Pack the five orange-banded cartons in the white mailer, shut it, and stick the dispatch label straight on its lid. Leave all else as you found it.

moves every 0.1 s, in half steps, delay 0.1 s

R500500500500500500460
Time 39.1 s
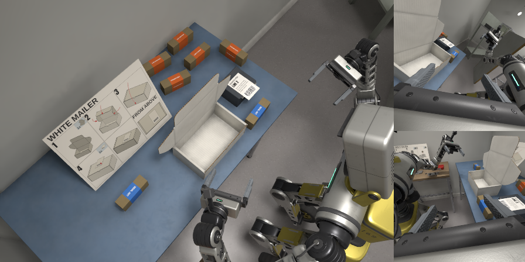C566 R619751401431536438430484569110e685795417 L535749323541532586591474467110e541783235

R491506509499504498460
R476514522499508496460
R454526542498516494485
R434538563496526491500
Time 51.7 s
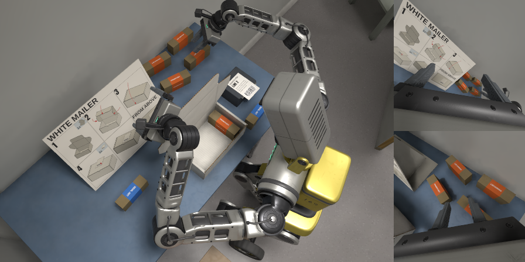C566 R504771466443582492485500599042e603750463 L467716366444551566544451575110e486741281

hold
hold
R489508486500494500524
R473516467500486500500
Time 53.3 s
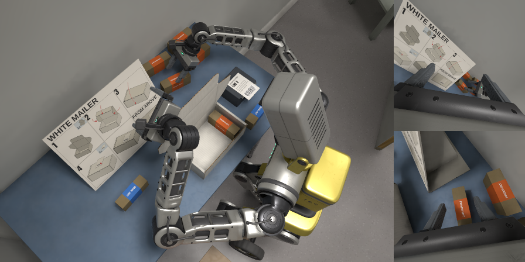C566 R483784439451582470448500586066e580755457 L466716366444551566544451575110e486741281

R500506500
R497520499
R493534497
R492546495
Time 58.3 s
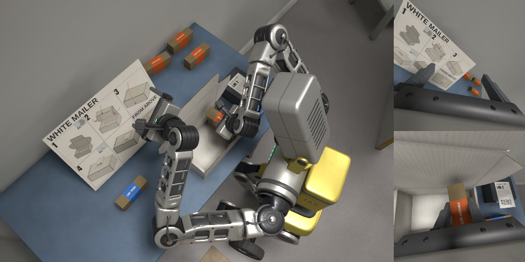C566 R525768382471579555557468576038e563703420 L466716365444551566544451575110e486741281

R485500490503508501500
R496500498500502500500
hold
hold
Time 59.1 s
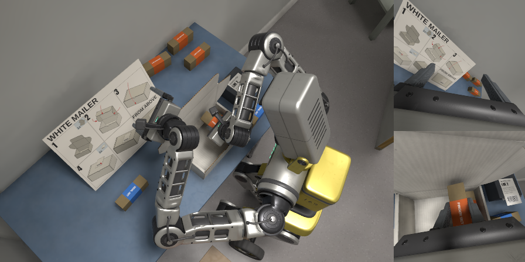C566 R522774381473577558561467572038e558703412 L466716366444551566544451575110e486741281

R499564505
R500562507
R501554506
R503546505
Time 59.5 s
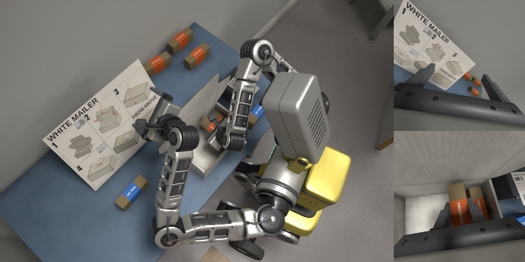C566 R522786382473577558561467572038e553709411 L466716366444551566544451575110e486741281

R504532502
R504520502
R501512502
R501508502
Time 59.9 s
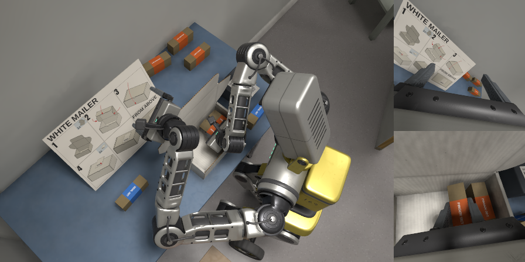C566 R522794383473577558561467572038e550713410 L466716366444551566544451575110e486741281

hold
R502504499500502500500
hold
hold
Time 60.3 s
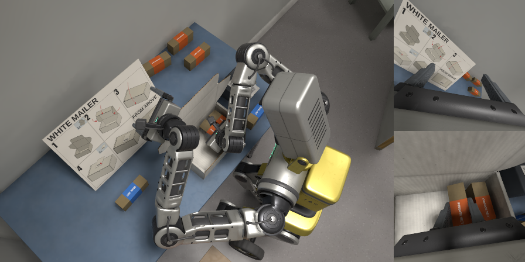C566 R522795383474577557561467572038e549713411 L466716366444551566544451575110e486741281

R500504500500500500510
R500504500500500500504
R500502500
hold
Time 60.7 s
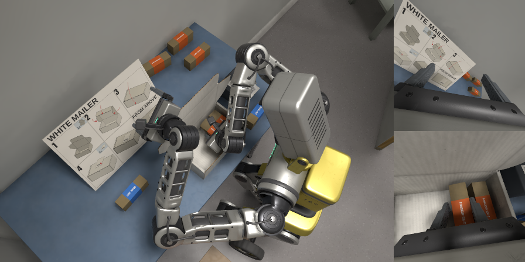C566 R522795383474577558561467572047e549713410 L466716366444551566544451575110e486741281

R499494498
R498486497
R494472494
R489458490
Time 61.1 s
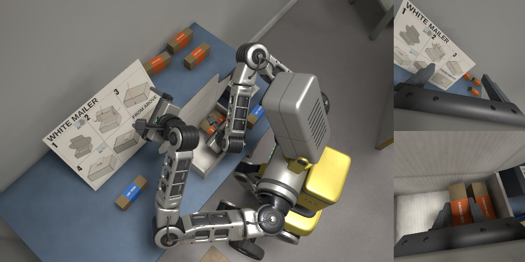C566 R522793382474577558561467572042e550713410 L466716366444551566544451575110e486741281

R495442496500492500500
R509426511497476499500
R527416530496466498500
R543412549495466496500e603466592
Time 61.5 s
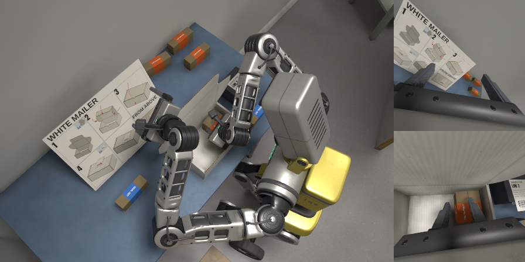C566 R522781382469578554555468577042e556707415 L466716365444551566544451575110e486741281

R551416563495470496500e619482602
R554420571495472496500e627506604
R550426577496472493500e631530599
R546430585496472493500e632552589
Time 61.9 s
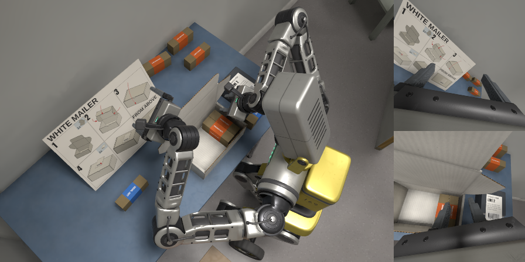C566 R532763395459581543534470589042e581703437 L466716366444551566544451575110e486741281

R534436592497470495500e625570577
R516446597495464496500e608582561
R489462599495460496500
R459484599499460498500
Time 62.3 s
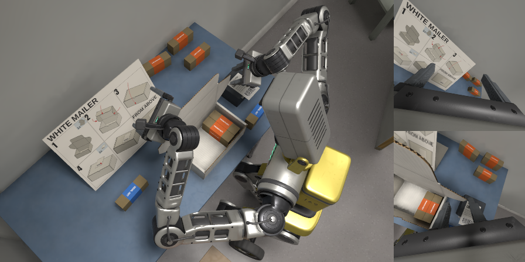C566 R539747418453584526506473596042e608718454 L466716366444551566544451575110e486741281

R433506591500460500500
R414524579499462503500
R404538566500466504500
R399546558501470506500e464514505
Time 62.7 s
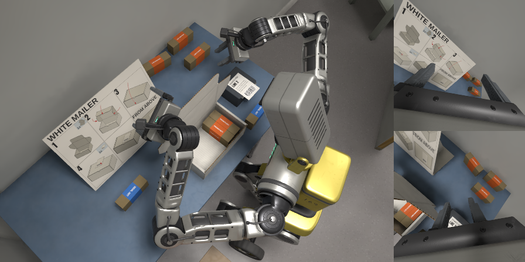C566 R524750436447584510478475594042e613731460 L466716366444551566544451575110e486741281

R397552550502474508500e455512503
R397556542502476508500e445514502
R397560538502478508500e434518499
R396560536502478508500e430518495
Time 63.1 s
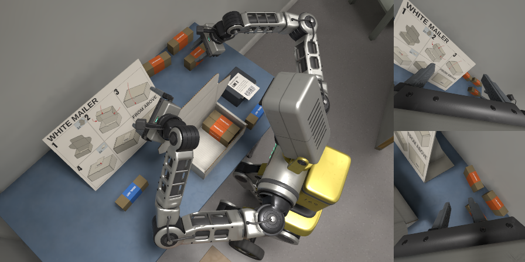C566 R502761447442582500461473588042e604734460 L466716366444551566544451575110e486741281

R397562533501478506500
R396564532501480506500
R399564530501482506500
R402562528500482504500
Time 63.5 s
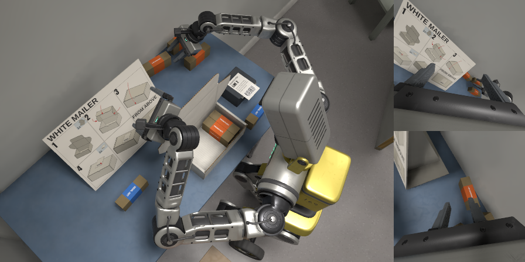C566 R479774456440579491449470581042e587739458 L466716366444551566544451575110e486741281

R417552524500484504500
R439540515501488502500
R464524505
R482510497501498502500
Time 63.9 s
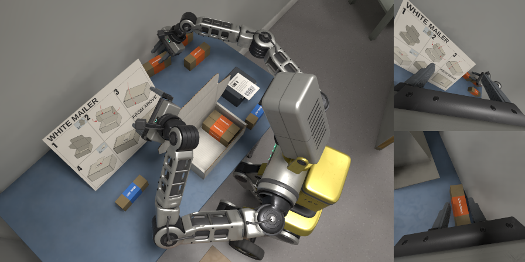C566 R464784461440578485441470575042e568747450 L466716366444551566544451575110e486741281

R493500497
hold
hold
hold
R496516498500500500514
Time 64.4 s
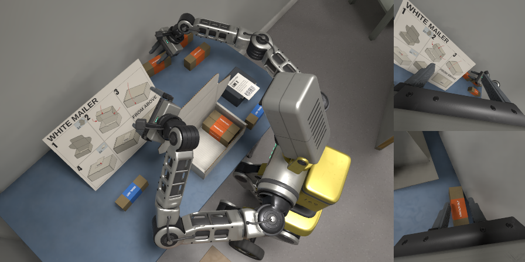C566 R463785461439578485441469575042e565747449 L466716366444551566544451575110e486741281

R492532498
R489544497
R488546495
R491542496
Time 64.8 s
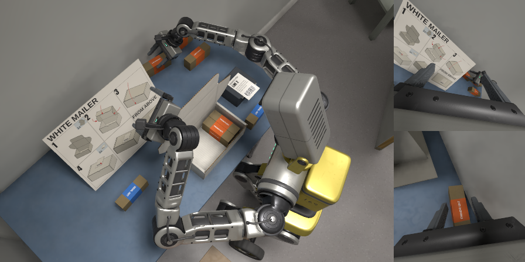C566 R461791460439578485441469575056e564750448 L466716366444551566544451575110e486741281

R493530500
R496516500
R499504498
hold
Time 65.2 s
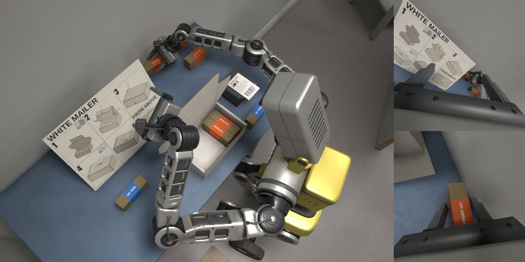C566 R460798460439578485441469575056e562754446 L466716366444551566544451575110e486741281

hold
R500500500500500500460
R500500500500500500460
R500500500500500500460
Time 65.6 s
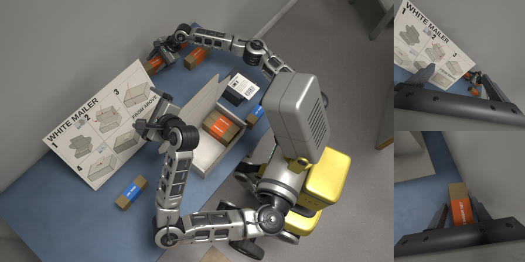C566 R460798460439578485441469575049e562754447 L466716366444551566544451575110e486741281

R500502500500500500490
R500502500500500500490
R500502500500500500490
R500500500
R502484499499504498500
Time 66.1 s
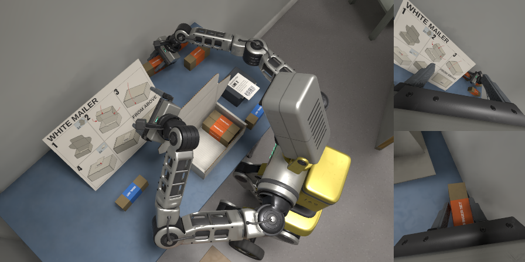C566 R460797460439578485441469575044e562754447 L466716366444551566544451575110e486741281

R508462498499510498500
R526436489500518496490
R546418480499524494490
R563414469498526492490
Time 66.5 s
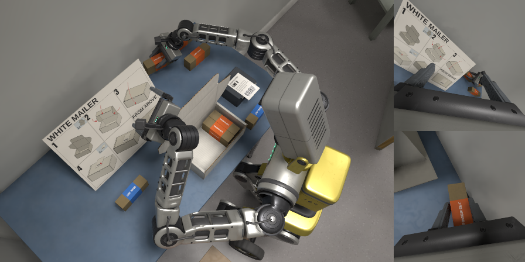C566 R464787458440579490448471581042e566749450 L466716366444551566544451575110e486741281

R574420463494524490500e567434523
R581426461494522490500e564442518
R585428459496522489500
R587432458496524489500
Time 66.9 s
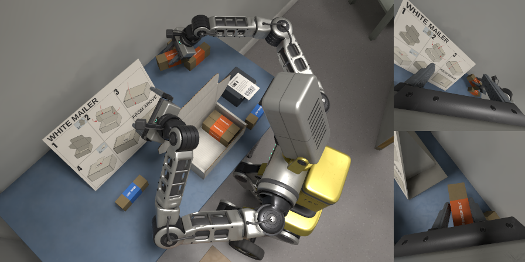C566 R481770450444583498462476590042e581735455 L466716366444551566544451575110e486741281

R588436457496522489500
R591438458497522490500
R593438457498522492500
R593440457498522492500
